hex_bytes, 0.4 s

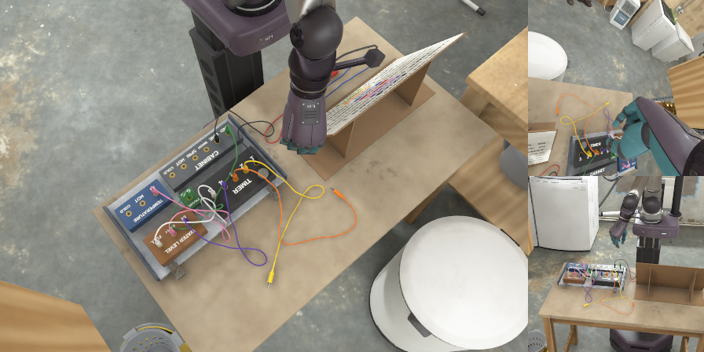R 35 786 407, -18 95 27, 6 28 -96, 10, tips 15 29 124, 15 65 125, 6 43 74, -10 40 66, -22 39 60. Base. Camera 1149, -5 92 38, 100 5 0

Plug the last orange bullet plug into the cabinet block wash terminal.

BBA7FB95183F6CDB5DE2F800800800800800800800800800800800800800800800800800800
